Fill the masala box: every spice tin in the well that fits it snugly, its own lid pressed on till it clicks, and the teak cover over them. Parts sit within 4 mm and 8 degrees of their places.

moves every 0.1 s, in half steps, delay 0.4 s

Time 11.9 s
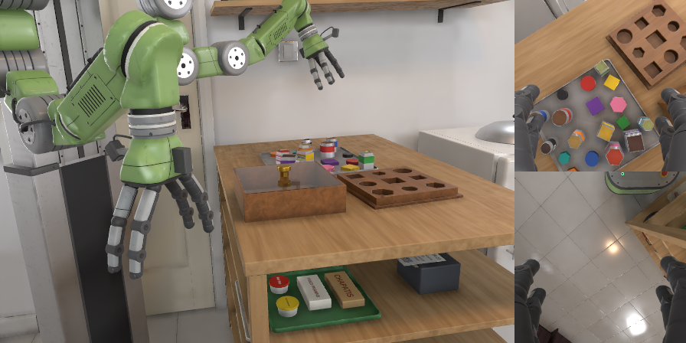C516 R461558376500600500548500588126t518426647i518574647m482574647r482426647e406522422 L552517588543590490464506407126t518574647i518426647m482426647r482574647e472498551

L479462525497470496500e496488507
L481466522497474496500e498490508
L482472518497478496500e499492506
Re500502500 L486476515497484496500e499492506
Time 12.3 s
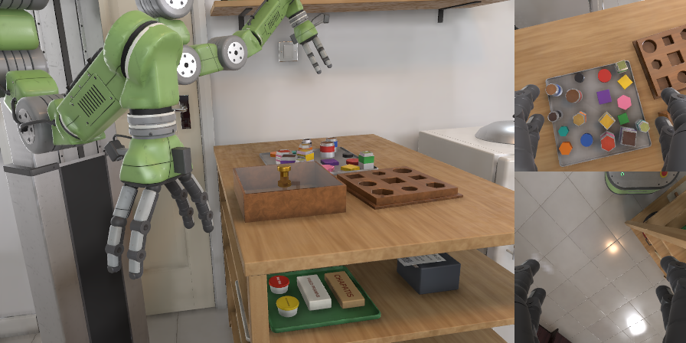C516 R461558376500600500548500588126t518426647i518574647m482574647r482426647e406522422 L546506598546589501495504400126t518574647i518426647m482426647r482574647e471494554

L488480510499488497500e500494504
L490486506500492500500
L493494501500494500500
L496498500
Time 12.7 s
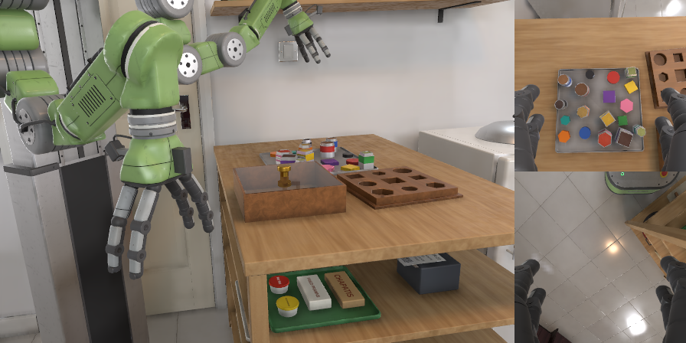C516 R461558376500600500548500588126t518426647i518574647m482574647r482426647e406522422 L543499603547588508514501401126t518574647i518426647m482426647r482574647e470492556

hold
hold
hold
hold
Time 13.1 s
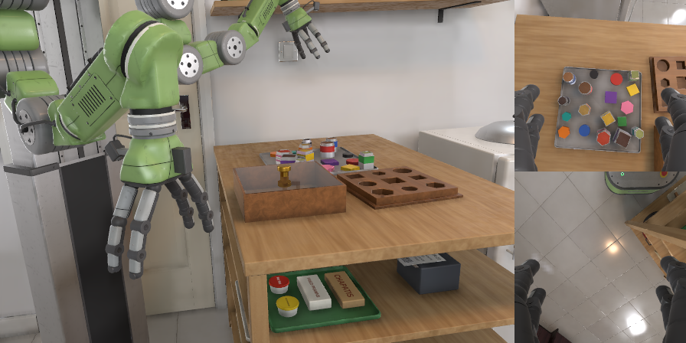C516 R461558376500600500548500588126t518426647i518574647m482574647r482426647e406522422 L541497605547588510521500402126t518574647i518426647m482426647r482574647e470491556

L496496498
L495496497
hold
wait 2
L496500500
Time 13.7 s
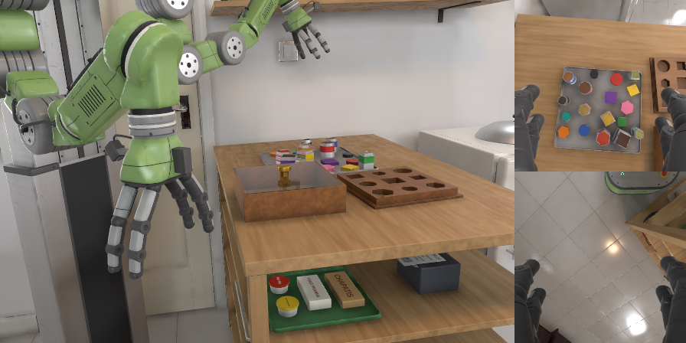C516 R461558376500600500548500588126t518426647i518574647m482574647r482426647e406522422 L541497605547588510522500402126t518574647i518426647m482426647r482574647e470491556

R496512498e497502501 L496510500e501514503
R496528498e496514503 L496524498e500526500
R497530501e499524502 L496528498e498528499
R497526501e500528500 L496524498e500526500
R498526499e500528500 L498526499e500528500
R498528499e501528498 L498526499e500528500
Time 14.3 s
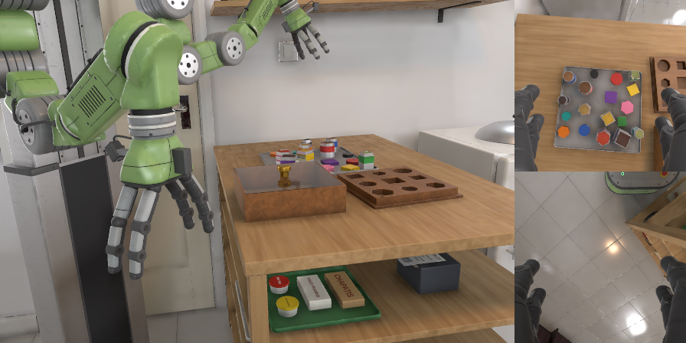C516 R461559376500600500548501588126t518426647i518574647m482574647r482426647e406522422 L541498605547588510522500402126t518574647i518426647m482426647r482574647e470492556

R498526499e501526498 L496524498e500526500
R496524498e501526498 L496522500e499524502
R496522498e500526500 L496522500e499524502
R498522499e500524500 L496522498e499524502
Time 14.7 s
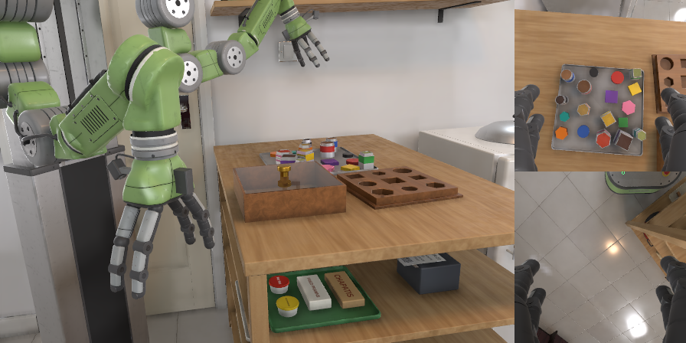C516 R461566376500600500548500588126t518426647i518574647m482574647r482426647e405528423 L541504605547588511522500402126t518574647i518426647m482426647r482574647e470498556

R497514501e503516499 Le501518503
Re501508498 Le503508504
hold
hold
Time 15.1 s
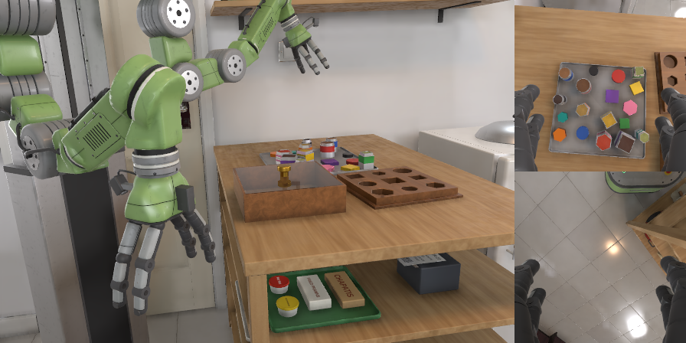C516 R461571376500600500548500588126t518426647i518574647m482574647r482426647e405534423 L541510605547588510522500402126t518574647i518426647m482426647r482574647e470504556

L515500487501500498500t500498500i500502500m500502500r500498500
L538500472502500496500t500492500i500508500m500508500r500492500
L563498457500498496500t500488500i500512500m500512500r500488500e537512489
L579498447501496494500t500489500i500511500m500511500r500489500e545514484
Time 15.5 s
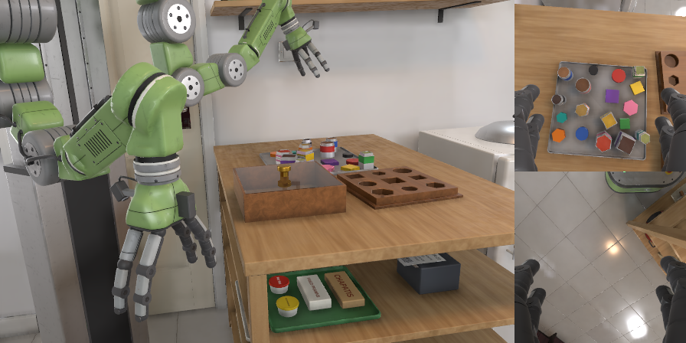C516 R461573376500600500548500588126t518426647i518574647m482574647r482426647e406536423 L541511604547588510522500402126t518574647i518426647m482426647r482574647e470506556

L586504442502496492500t500492500i500511500m500511500r500489500e544512477
L584514441502498492500t500494500i500511500m500511500r500489500e538512472
R496500498e500498500 L575534446502498492500t500495500i500511500m500511500r500489500e531528473
Re501500498 L568556453t500495500i500511500m500511500r500489500e515522483
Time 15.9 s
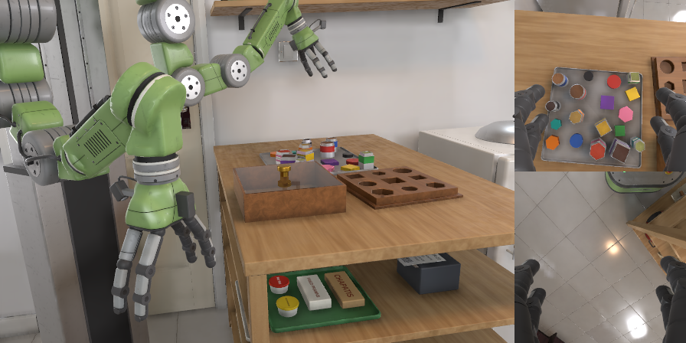C516 R461573376500600500548500588126t518426647i518574647m482574647r482426647e406536422 L549511600549587511522500402116t518566647i518434647m482434647r482566647e474507555

L553580464503498495500t500493500i500511500m500511500r500489500
L537594474503498495500t500492500i500511500m500511500r500489500
L525604481t500491500i500511500m500511500r500489500
L518606486t500491500i500512500m500512500r500488500
